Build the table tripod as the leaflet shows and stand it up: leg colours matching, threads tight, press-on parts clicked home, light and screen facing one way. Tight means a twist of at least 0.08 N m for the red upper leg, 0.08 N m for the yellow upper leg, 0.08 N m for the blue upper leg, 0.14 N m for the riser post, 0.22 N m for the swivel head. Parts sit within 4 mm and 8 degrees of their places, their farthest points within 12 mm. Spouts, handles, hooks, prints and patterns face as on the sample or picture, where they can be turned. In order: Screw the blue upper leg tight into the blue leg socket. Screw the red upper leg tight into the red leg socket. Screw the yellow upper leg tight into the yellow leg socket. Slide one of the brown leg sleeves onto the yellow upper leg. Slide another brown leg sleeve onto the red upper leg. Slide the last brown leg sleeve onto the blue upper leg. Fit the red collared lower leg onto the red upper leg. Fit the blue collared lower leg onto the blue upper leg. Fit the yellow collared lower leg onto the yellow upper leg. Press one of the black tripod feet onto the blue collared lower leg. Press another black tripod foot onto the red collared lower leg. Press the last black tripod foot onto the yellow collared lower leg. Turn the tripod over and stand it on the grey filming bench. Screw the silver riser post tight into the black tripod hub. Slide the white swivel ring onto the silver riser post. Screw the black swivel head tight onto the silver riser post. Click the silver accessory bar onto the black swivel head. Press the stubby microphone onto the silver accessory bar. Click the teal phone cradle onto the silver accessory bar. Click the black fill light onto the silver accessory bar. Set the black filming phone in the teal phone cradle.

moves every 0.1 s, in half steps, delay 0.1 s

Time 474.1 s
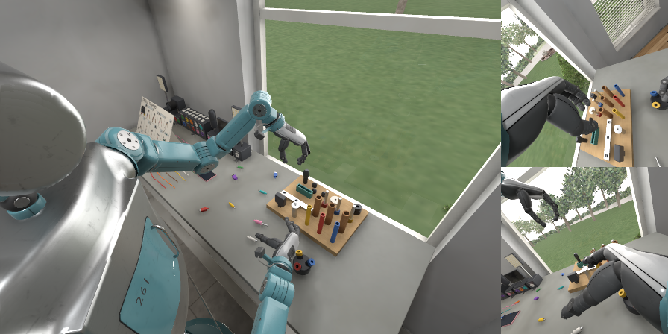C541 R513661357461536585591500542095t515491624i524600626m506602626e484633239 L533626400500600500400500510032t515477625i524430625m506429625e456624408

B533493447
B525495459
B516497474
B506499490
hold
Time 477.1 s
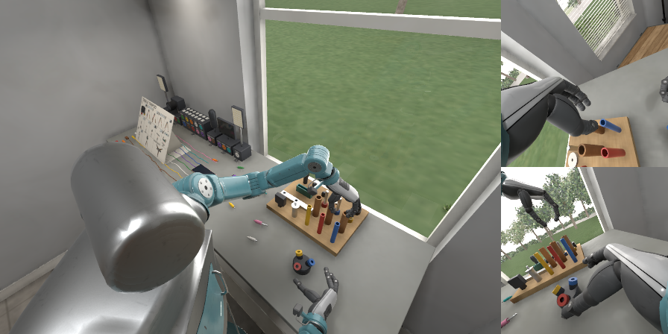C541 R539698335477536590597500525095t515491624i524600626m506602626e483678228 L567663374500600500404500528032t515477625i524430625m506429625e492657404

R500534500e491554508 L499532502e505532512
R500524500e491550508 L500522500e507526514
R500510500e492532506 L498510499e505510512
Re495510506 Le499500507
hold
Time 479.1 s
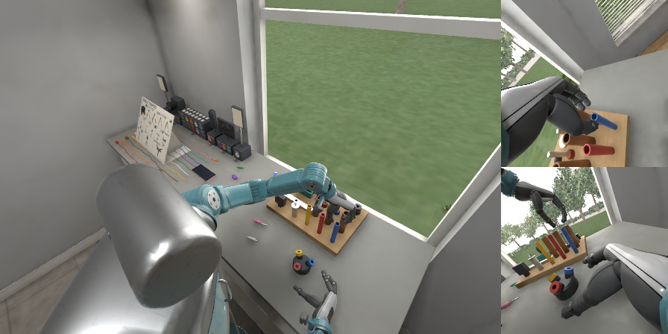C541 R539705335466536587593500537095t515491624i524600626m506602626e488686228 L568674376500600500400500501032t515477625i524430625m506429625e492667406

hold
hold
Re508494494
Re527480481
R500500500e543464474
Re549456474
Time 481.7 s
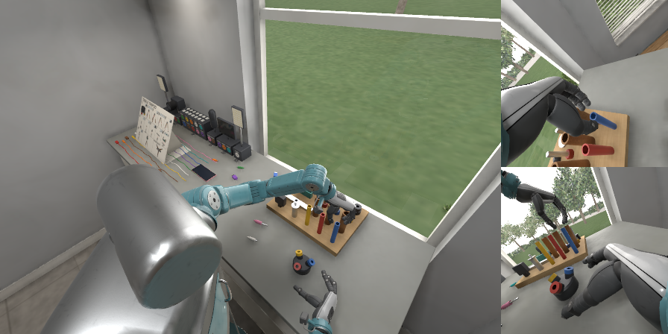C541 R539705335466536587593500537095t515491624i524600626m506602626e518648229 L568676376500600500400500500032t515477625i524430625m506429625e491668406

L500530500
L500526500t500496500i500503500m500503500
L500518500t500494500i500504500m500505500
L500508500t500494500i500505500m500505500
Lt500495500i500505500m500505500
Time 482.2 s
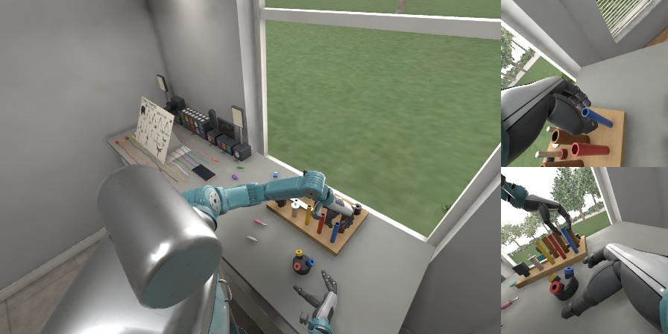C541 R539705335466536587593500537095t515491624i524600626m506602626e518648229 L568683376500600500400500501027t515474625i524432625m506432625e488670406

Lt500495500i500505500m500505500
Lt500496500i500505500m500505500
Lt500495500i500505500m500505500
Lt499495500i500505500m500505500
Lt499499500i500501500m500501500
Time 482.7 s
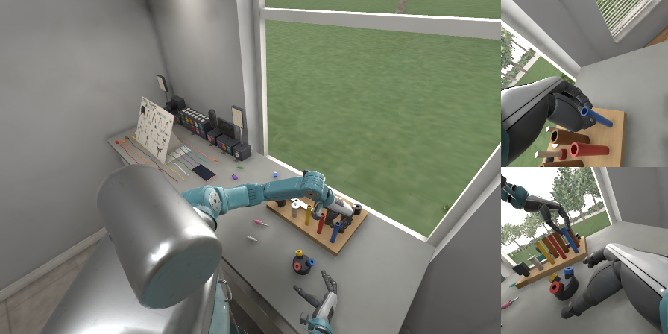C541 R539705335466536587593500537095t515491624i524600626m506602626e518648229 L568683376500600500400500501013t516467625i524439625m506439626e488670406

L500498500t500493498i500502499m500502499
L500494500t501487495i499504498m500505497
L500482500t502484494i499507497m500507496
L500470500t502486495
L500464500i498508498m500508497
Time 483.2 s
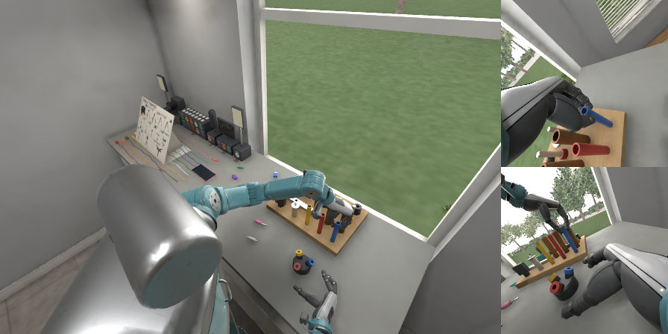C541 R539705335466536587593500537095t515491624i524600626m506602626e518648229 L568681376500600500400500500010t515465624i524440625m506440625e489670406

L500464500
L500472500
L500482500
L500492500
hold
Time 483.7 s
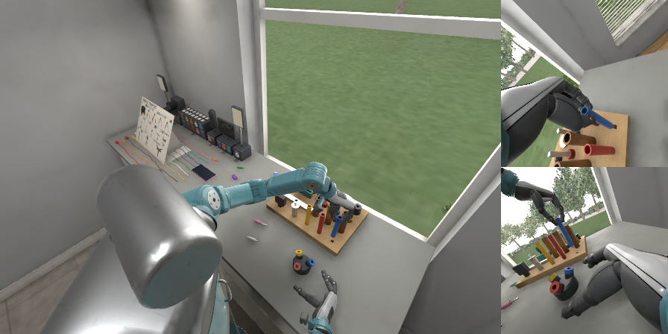C541 R539705335466536587593500537095t515491624i524600626m506602626e518648229 L568674376500600500400500501009t516465624i523440626m507441625e492667406

hold
R500500503t500501500i500503499
R500504513500506500500t500505500i500499499m501496499e493514505
R495510527500512500500e490528512
R491516545500514500500t500503500i500499499m500496500e488534529
R487520558500512500500e485538545
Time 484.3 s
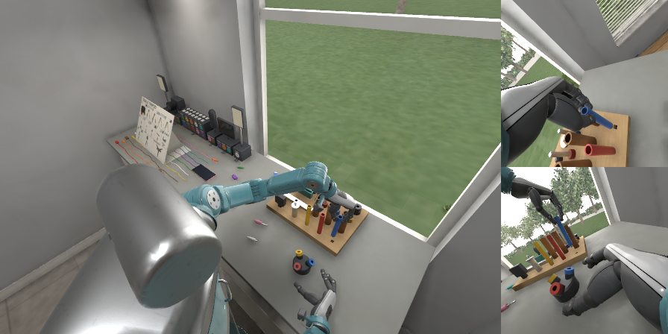C541 R539706338469536588594500533087t515496624i524597627m507599625e517651230 L568673376500600500400500500009t516465624i523440626m507441625e492666406

R486520559500508500500i500504498e479542545 L502498501
R487520552t500503500m500497500e475544539
R490516539498502499500t500508500i500509498m500492500e478534529
R492510525t500513500m500488500e484522518
R495506512t500509500m500492500e489514509
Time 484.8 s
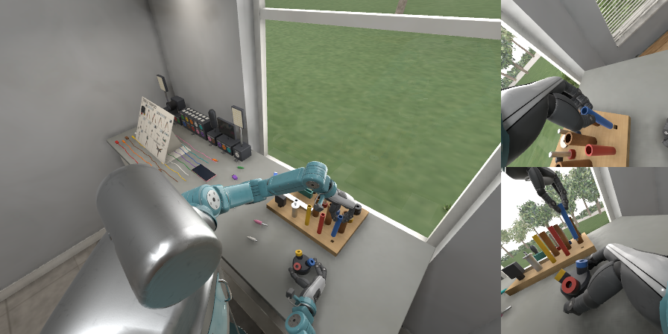C541 R536711352475536590596500527081t515500624i523597627m506594625e512662241 L568673376500600500400500500009t516465624i523440626m507441625e493666406

R499502504t500513500i500494501m500495500e493510502
Rt502531496i499481502m500487498
Rt504549486i499472501m500477494
R501496498t504552483i499475500m499474493
R503490497t504553480i500480498m499470491e502498494
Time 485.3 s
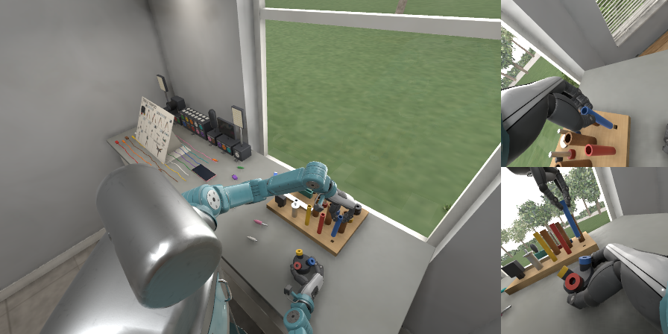C541 R535712354475536590596500527060t516512625i523589628m507586625e510664242 L568673376500600500400500500009t516465624i523440626m507441625e492666406

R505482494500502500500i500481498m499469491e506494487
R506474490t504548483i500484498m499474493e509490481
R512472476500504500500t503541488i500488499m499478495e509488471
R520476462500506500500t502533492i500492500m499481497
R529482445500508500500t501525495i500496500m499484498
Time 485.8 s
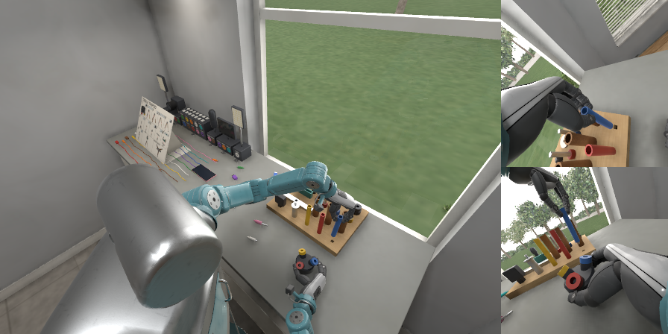C541 R537707351477536590597500525059t516514625i523589626m507587625e512662237 L568673376500600499400500500009t516465624i523440626m507441625e493666406

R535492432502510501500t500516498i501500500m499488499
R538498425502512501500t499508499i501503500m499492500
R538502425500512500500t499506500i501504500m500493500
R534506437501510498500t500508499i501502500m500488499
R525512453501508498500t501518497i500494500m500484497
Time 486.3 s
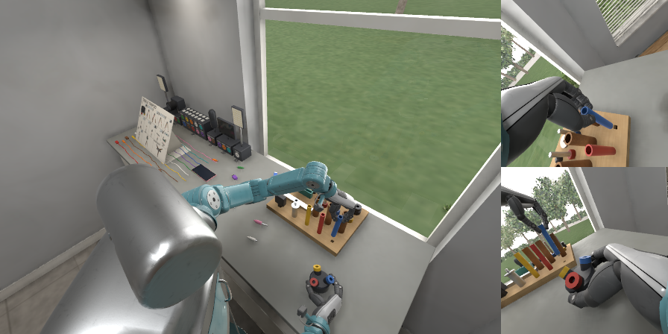C541 R547705333486536592599500515063t515512625i524593626m506588626e512660222 L568673376500600499400500500009t516465624i523440626m507441625e492666406

R516520469500506500500t503534492i499482500m500478495
R510524482t505550483i498474499m500470492
R503524490t504547484i498479499m500472492
R502520494t503536491i499485499m500478495
R501512498500502500500t501513498i500496500m500493499
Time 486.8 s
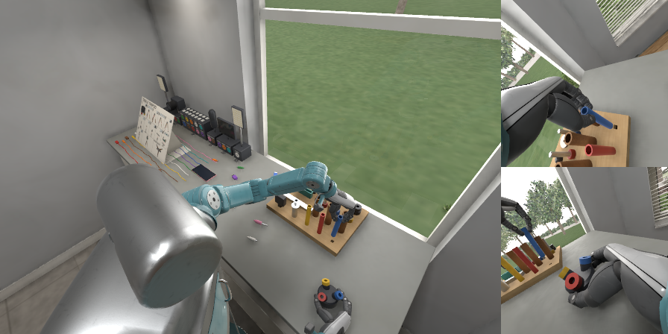C541 R551710325490536593599500511059t515513624i524588626m506586625e507665217 L568673376500600500400500500009t516465624i523440626m507441625e493666406

Rt500499500i500501500m500501500
Rt500499500i500502500m500502500
Rt499499500i500503500m499502500
Rt500499500i500503500m499502500
Rt500494500i500507500m500506500 Lt500486496i499508497
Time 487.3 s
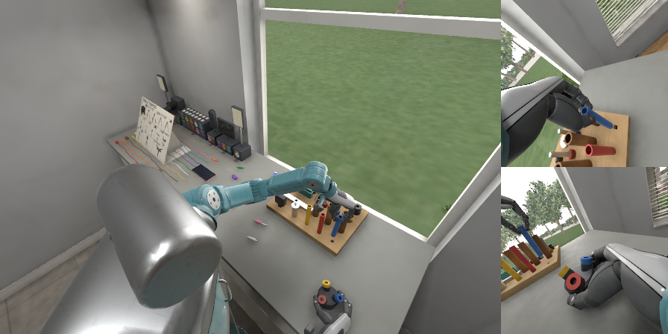C541 R551712325491536593599500510065t515509624i524591626m506588625e506667218 L568673376500600500400500500009t516465624i523440626m507441625e493666406

R498500499500502500500t500486500i500510500m500512500
R497500500500508500500t500488500i500510499m501512500
R497500500500522500500i500508498m500505500
R493500502500536500500i500503499m500499500
R490500502500554500500m500497500
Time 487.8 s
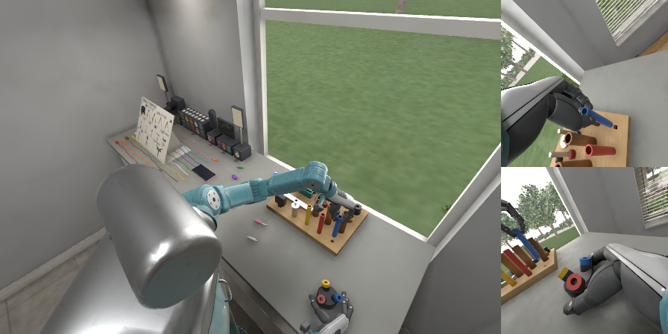C541 R551711325498536593600500502090t515496624i524603625m506600625e507666218 L568673376500600500400500500009t515466625i524441625m507441625e493666406

R489502504500566500500i500501500
R488502505500572500500i500499500e450572568
R486500507500574500500i500497501e424588585
R488500505500570500500i500496501e408582598
R490502505498562499500i500495500e408560603
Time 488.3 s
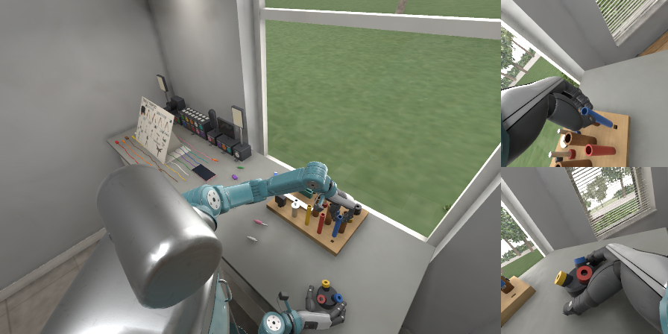C541 R550711326555536576581500441089t515496624i524602625m506598625e498679233 L568673376500600500400500500009t515466625i524441625m507441625e493666406

R495502503500548500500i500496500e437530586
R496502502500532500500
R499500502500516500500
Lt502485495i499506498m499507497
R500500500
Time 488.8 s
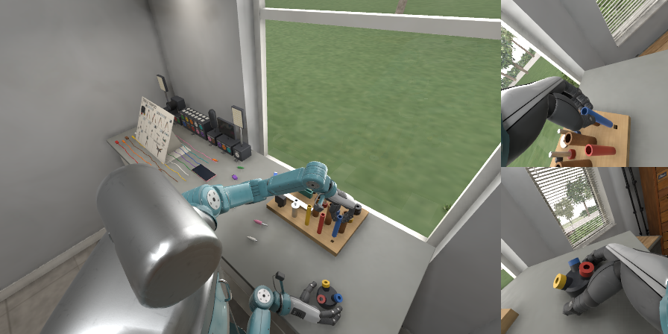C541 R550712326575536555559500419086t515496624i524598626m506597625e484687251 L568673376500600500400500500009t515466625i524441625m507441625e493666406

hold
Rt500502500i500498500m500498500
R501500498501502498500t500508500i500493500m500492500
R503498500501506498500t500512500i500489500m500488500
R502498501500508500500t500511500i500489500m500488500
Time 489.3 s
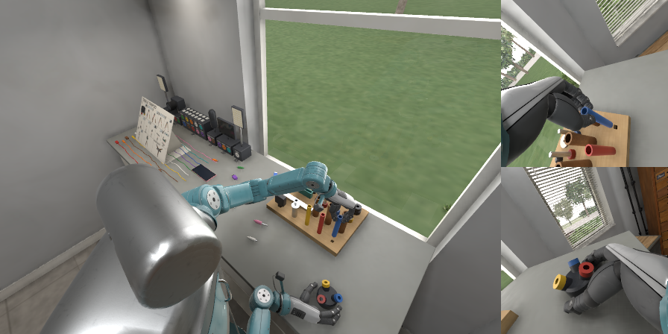C541 R550712325576535554558500418077t515501625i524593626m506593625e484687251 L568673376500600500400500500009t516465625i524441625m506441625e493666406

R502498501500508500500t500504500i500499500m500498500
R502498501500506500500t501520499i499492500m500491499
R503498500500504500500t503541492i499482499m499481496e508494507
Rt505553483i498473496m499473492e509494502
Rt505550484
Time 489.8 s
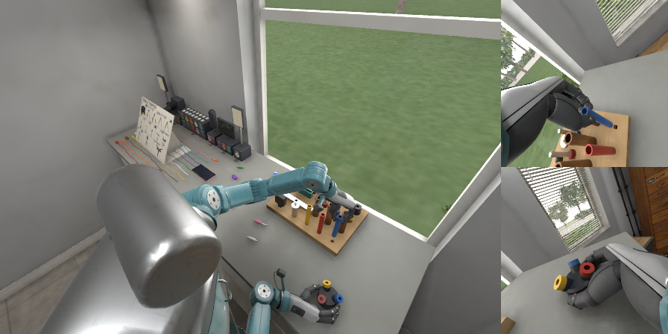C541 R551711325579536550553500415061t515510625i524586626m506586625e483686255 L568673376500600500400500500009t516465625i524441625m506441625e493666406

Ri498472495m500472492
Rt504543487i498476496m500476494
R500500500500496500500t503536491i499480497m500480496
R501500498500490500500t502529495i499485499m500484498
R503500497500476500500t501521497i499489499m500488498
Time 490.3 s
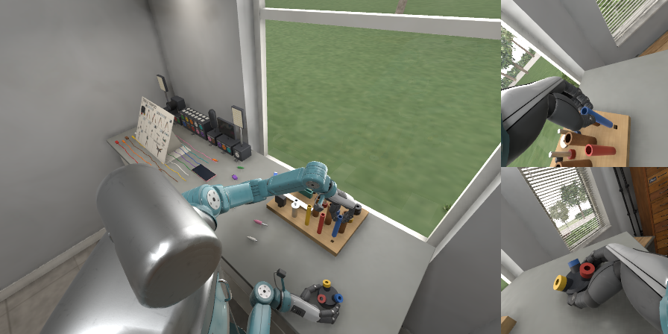C541 R551711326578536551555500416060t515509625i524585625m506585625e484686254 L568673376500600500400500500009t516465625i524441625m506441625e493666406

R504500495500462500500t501513499i499494500m500492499e531498424
R507500492500448500500t501510500i500495500m500494500e550482403
R509500492500438500500t501508500i500497500m500495500e552470394
R508500494500434500500t501513499i500495500m500493499e548460399
R508498494500434500500t501524497i499490499m500489498e544452412
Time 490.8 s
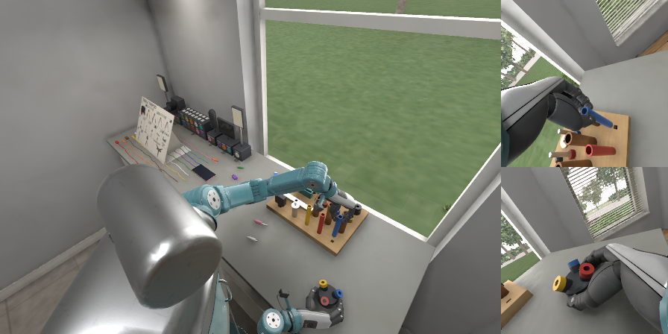C541 R551711325554536576582500442063t515507625i524585625m506585625e493683234 L568673376500600499400500500009t516465625i524441625m506441625e493666406

R510498495500434500500t502536493i499483498m500483496e541448427
R511498496501436498500t503539492i498482498m500481496e534452448
R510500498500444500500t503536493i499483499m500482497e523466467
R507500498499456502500t502526496i499488499m500487498e510482482
R504500498500472500500t500509500i500496500m500496500
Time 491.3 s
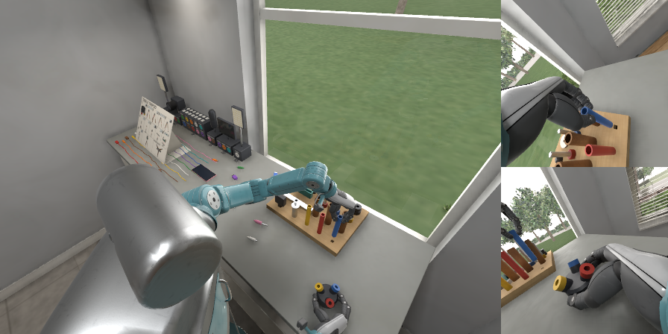C541 R551711325500536593600499501061t515509624i524585626m506585625e502672218 L568673376500600500400500500009t516465625i524441625m506441625e493666406

R501500498500486500500t500499500i500501500m500501500
Rt500499500i500501500
Rt500499500i500502500m500502500
Rt500498500i500502500m500502500
Rt500495500i500505500m500505500
R500500500500502500500t501490500i500510500m500510500
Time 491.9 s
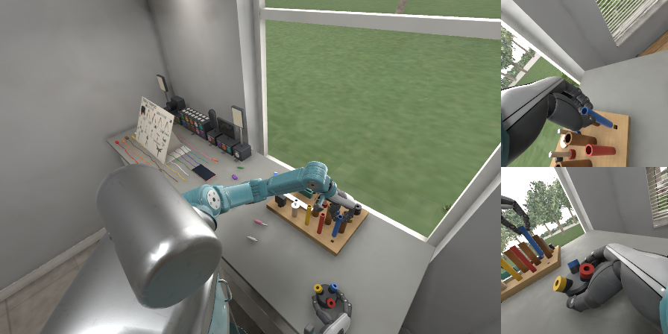C541 R551711325491536593599500510067t514505624i524587625m506587625e503671217 L568673376500600500400500500009t516465625i524441625m506441625e493666406

R500500500500506500500
R497500500500520500500
R493500502500536500500t500499500
R490502502500554500500
R486504504500566500500
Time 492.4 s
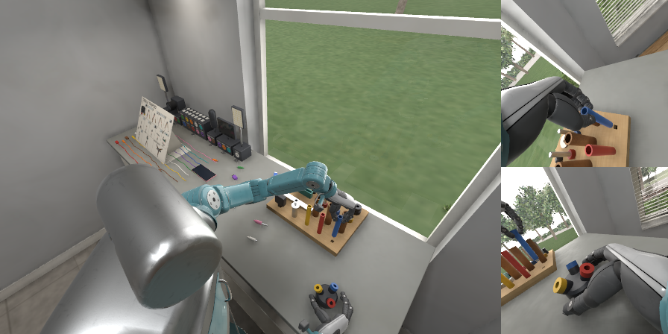C541 R551711325504536593600500495086t515496624i524597626m506597625e503671218 L568673376500600500400500500009t516465625i524441625m506441625e493666406

R486504504500572500500
R486502507500574500500e452554596
R489500509501570498500e441548608
R492500509501564498500e436538608
R493500505500548500500
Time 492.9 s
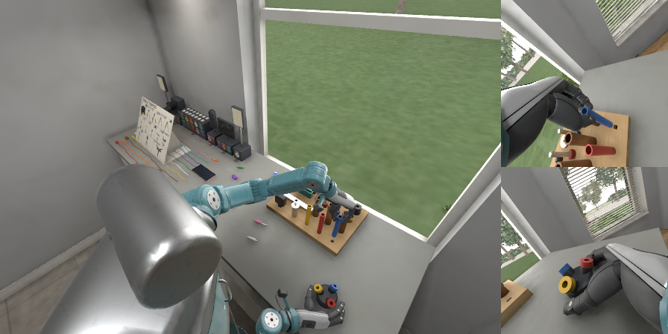C541 R550712326559535573578500437086t515496624i524597626m506597625e491684238 L568673376500600500400500500009t516465625i524441625m506441625e493666406

R495500503500532500500
R499500502500516500500 Lt503486496i498507498
hold
hold
hold
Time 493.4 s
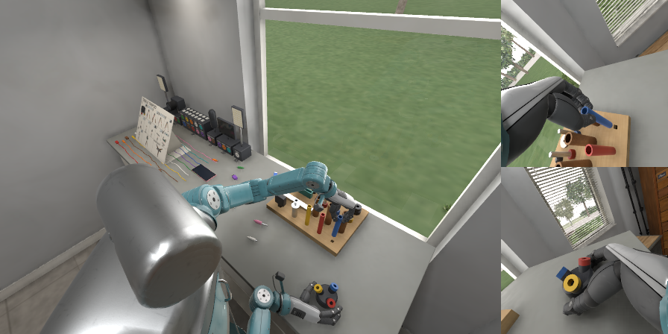C541 R550712326576535555559500419086t515496624i524597626m506597625e484687251 L568673376500600500400500500009t517465625i524440626m506441625e493666406

Rt500505500i500495500m500494500 L499498489499498502500
R502500501500502500500t500511500i500489500m500489500 L500496476493494505500t500486495i499509497
Rt500511500i500489500m500488500 L498492459485488508500
R502498501500502500500t500510500i500490500m500495500 L496490444480482511500e532498475
R500498500500502503500t500504500i500496500m500495500 L490486426474474518500e540484481
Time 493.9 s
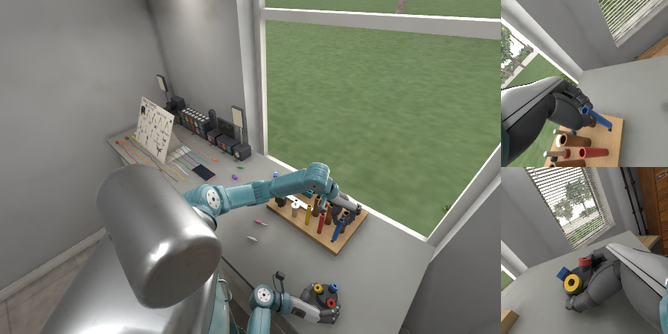C541 R550712326576535554558500419071t515503625i524589626m506589625e484687252 L568672372498600496400498497009t518465625i524440626m506441625e496667403

R499498502t500508500i499496500m500496499 L484486418472462523500e544474483
R499498502500502500500t502530496i498486499m500486497 L479490421472450529500e544470483
Rt504548487i498475496m499477494 L474494432475442532500e540472481
Rt505549486i498474496m499477494 L471498451480434533500e534458497
Rt505545487m499476494 L468500470487426531500t499487495e524436521
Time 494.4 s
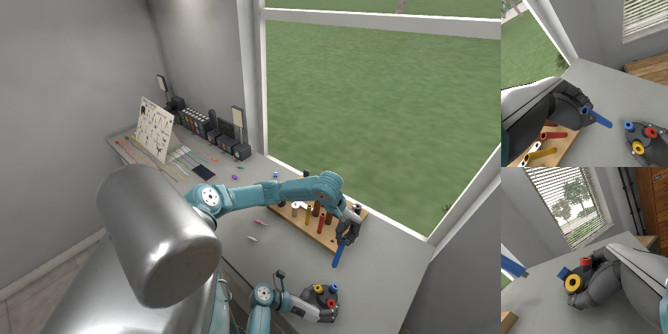C541 R550711326577536553557500418059t514510624i524585625m506583625e484687253 L563669350483593467412471462009t517465625i525440626m506441625e507661398

R500500500500498500500t504539491i499478497m500480496 L468502494494422529500e515422534
R500500500500494500500t503531494i499482498m500484497 L470506511501422527500e509424532
R501500498500488500500t502523497i499487499m500488498 L473510519504426522500e505438525
R504500495500480500500t501515499i499491500m500492499 L477514520506434518500e501454517
R505500494500468500500t501511499i500493499m500494499 L484518515505450512500e501472508
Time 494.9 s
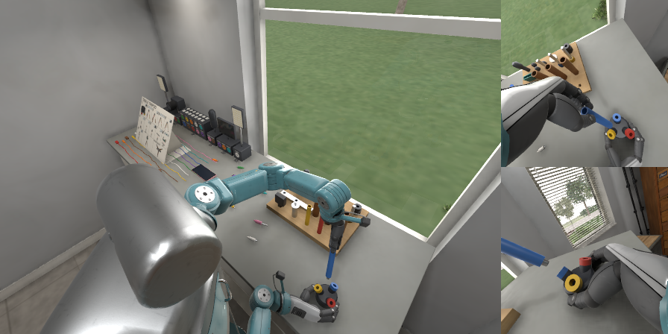C541 R550711326575536555559500419059t515509625i524585625m506583625e485687251 L555670347489588453459453422009t516465624i524441625m506441625e511643404

R507500495500458500500t501509500i500494500m500495500 L489520509505464510500e502486504
R507500492500448500500t501511500 L493522502503478505500e503494500
R508500491500442500500t501518499i499491500m500492499 L495520496503488503500e501498498
R508500494500440500500t502528496i499486499m500488498 L498514493e501496498
R510500495502442501500t503536493i498482498m499484496 L500508494e502494501
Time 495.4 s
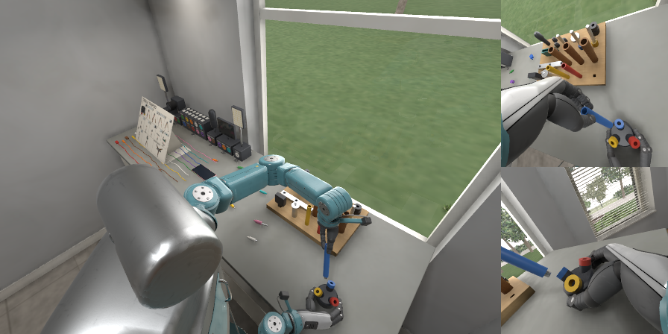C541 R551711326546536581587500451061t515508625i524584626m506583625e493683230 L552676350498589454495454411009t516465624i524441625m506441625e511639406

R508500497502450501500 L501504498e500496503
R508498497500460500500t503532494i499483498m500485497
R504500498500472500500t502528496i499485499m500487498
R504500498500482500500t502524497i499487499m500489498
R501500498500490500500t501520498i499489499m500491498
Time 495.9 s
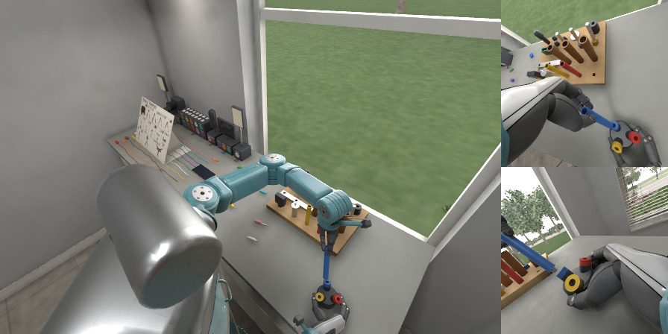C541 R551711325509536593600500490060t515509625i524584626m506583625e500674218 L552677349498589455495455411009t516465624i524441625m506441625e512638406

Rt501516499i499491500m500493499
Rt501515499i500492500
Rt501516499
Rt502524497i499487499m500489498
Rt502529495i499485498m499487497 L500502497
Rt502530495 L501504496e502492501
Rt502528496 L501504496e502488501
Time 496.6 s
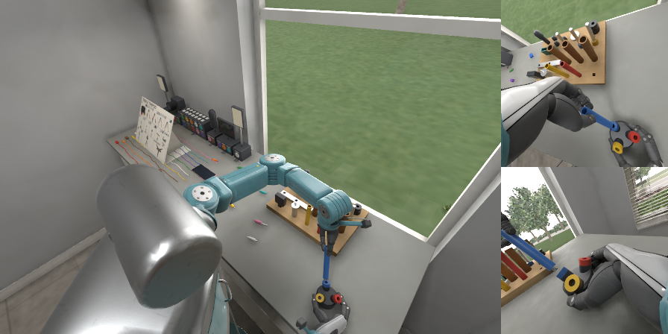C541 R551711325505536593600500495060t515508625i524584626m506583625e501673217 L552677349498589455495455411009t516465624i524441625m506441625e512638405

Rt502525497i499487499m500489498 L501502496e503488500
Rt502522497i499489499m500490498 L500502497501500498500e503490500
Rt502519498i499490499m500492499 L501502498e502490501
Rt502518499i499491500 L500504497e502490501
Rt502517499m500493499 L500506497e500488503
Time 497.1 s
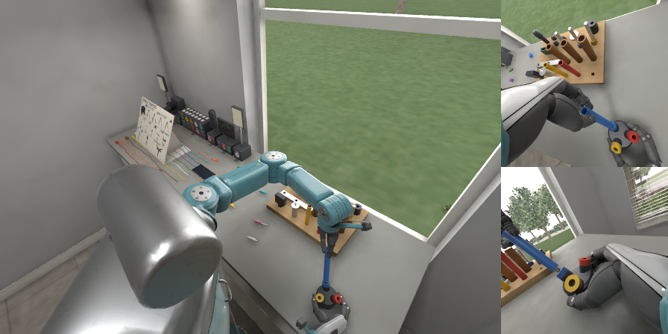C541 R551711325505536593600500495060t515508624i524584625m506582625e501673218 L552678348499589455495455411009t516465624i524441625m506441625e512635405

L500506497e500492500
Rt502521498i499490499m500491499 L501504498e500494500
Rt502525497i499487499m500489498 Le500496500
Rt502526497
hold
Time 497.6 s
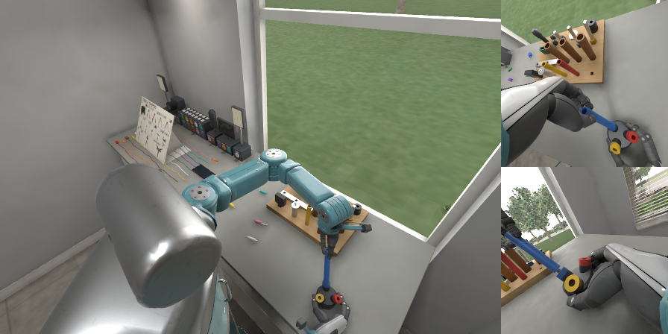C541 R551711325505536593600500495060t515508624i524584626m507582625e500673218 L552679347499589455495455411009t516465624i524441625m506441625e512633406

Rt502524497i499488499m499490498
Rt502523497 L498500499498502499500
Ri499489499 L498502499499520489500
Rt502522498 L499502502498544477500
Rt502521498m500491499 L499502502497572463500
Rt502520498i499490499m500492499 L500504503495592451500
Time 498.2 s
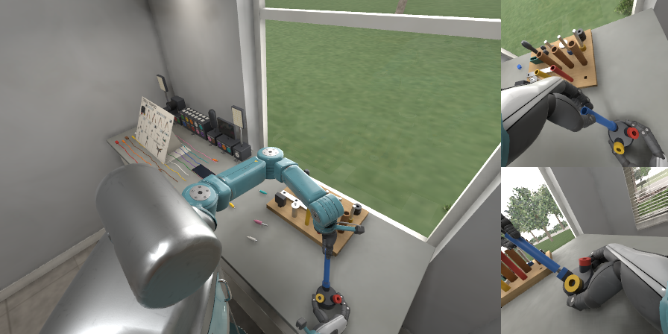C541 R551711325505536593600500495060t515508624i524584626m506582625e500673218 L552679347499589455477456413009t516465624i524441625m506441625e510633408

Rt502519498 L499504504495600445500
R500500503 L499502504496602444500
Ri499491500 L502502501496604444500
Rt501518499m500493499 L502504501496600446500
Rt501519499m500492499 L500504503497580458500
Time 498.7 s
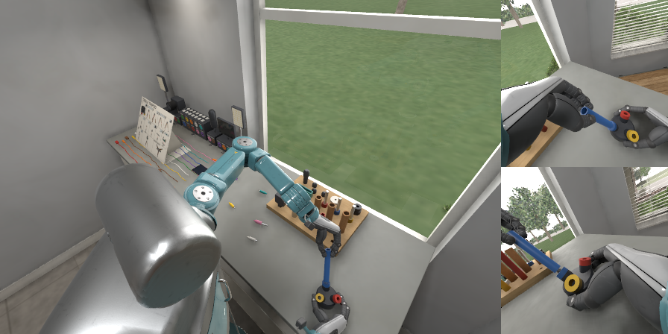C541 R551711325505536593600500495060t515508624i524584626m506582625e501673218 L552680348499588452402490483009t516465624i524441625m506442625e486631424

Rt502520498i499490499 L500502503496558468500
Rt502523498i499489499m500490499 L503502503497546473500
Rt502525497i499488499m500490498 L503504503497544476500
Rt502524497 L503504503498542477500
Rt502523498i499489499 L504504501498542477500
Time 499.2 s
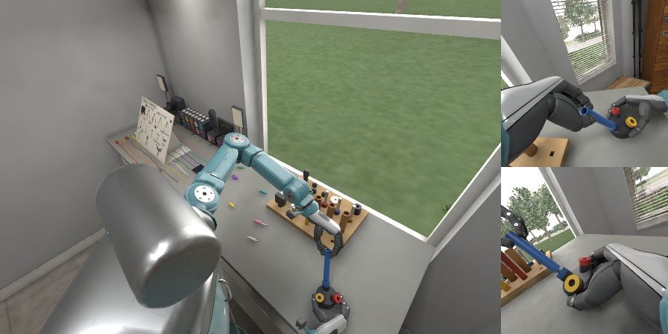C541 R551711325505536593600500495060t515508624i524584626m506582625e501673218 L552680348498587451408518534009t516465624i524441625m506441625e478628427

Rt502522498m500491498 L504502501497542479500
L503502500499540480500
Rt501521498i499490499 L504502498498540477500
Rm500492499 L503502497498552472500e523534488
L501502498497572463500
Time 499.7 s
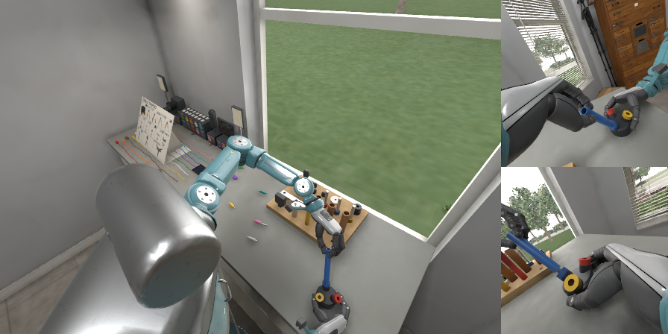C541 R551711325505536593600500495060t516508624i524584625m506582625e501673218 L553680348498587451433535565009t516465624i524441625m506441625e480631426

L503502500497590455500
L505502497495600448500
L504502495496604444500
L501500496497604445500t499487496i498508497m500505498
L500502494499604446500e591510425
